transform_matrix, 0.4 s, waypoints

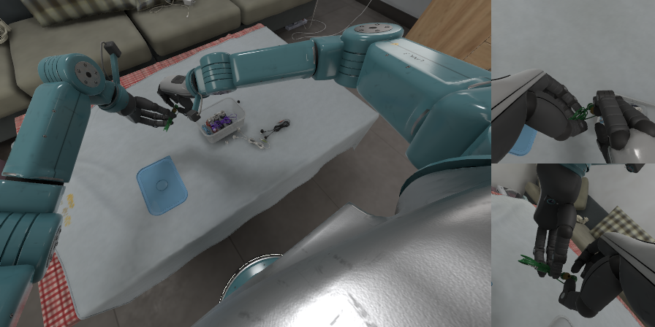R 701 -78 160, 23 19 -95, 86 41 29, 5, tips 17 32 107, 18 61 108, 6 43 74. L 689 -48 154, -25 -76 -60, -47 -45 76, 12, tips 14 -31 124, 20 -61 125, 4 -56 125. Camera 273 -35 566, 36 -25 -90, -56 -83 0
right matrix: -0.450 0.863 0.231 0.701 0.890 0.415 0.188 -0.078 0.066 0.290 -0.955 0.160; gripper: 0.005; thumb: 0.017 0.032 0.107; index: 0.018 0.061 0.108; middle: 0.006 0.043 0.074
left matrix: 0.845 -0.472 -0.252 0.689 -0.475 -0.445 -0.759 -0.048 0.246 0.761 -0.600 0.154; gripper: 0.012; thumb: 0.014 -0.031 0.124; index: 0.020 -0.061 0.125; middle: 0.004 -0.056 0.125

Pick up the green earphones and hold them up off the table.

right matrix: -0.448 0.891 0.073 0.710 0.893 0.443 0.078 -0.072 0.037 0.100 -0.994 0.149; thumb: 0.018 0.032 0.106; middle: 0.006 0.044 0.074
left matrix: 0.845 -0.471 -0.252 0.689 -0.475 -0.445 -0.759 -0.048 0.246 0.762 -0.600 0.154; gripper: 0.000; thumb: 0.016 -0.050 0.118; index: 0.020 -0.047 0.121; middle: 0.004 -0.050 0.122
